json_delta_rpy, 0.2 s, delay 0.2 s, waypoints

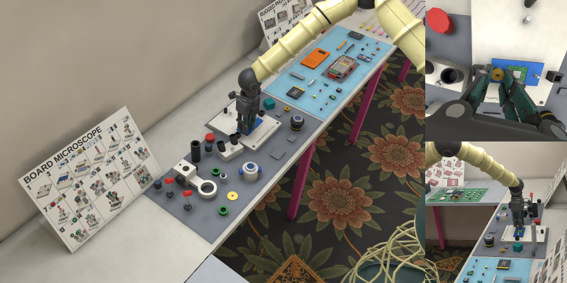R 774 -375 58, 0 0 -100, -64 -77 0, 23. Camera 677 793 1204, 13 -67 -73, -98 -20 0

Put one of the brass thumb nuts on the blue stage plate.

{"arm": {"position": {"x": -0.8, "y": 1.6, "z": -0.3}, "rotation": {"roll": 0.1, "pitch": 0.2, "yaw": 0.5}, "grip": 0.25}}
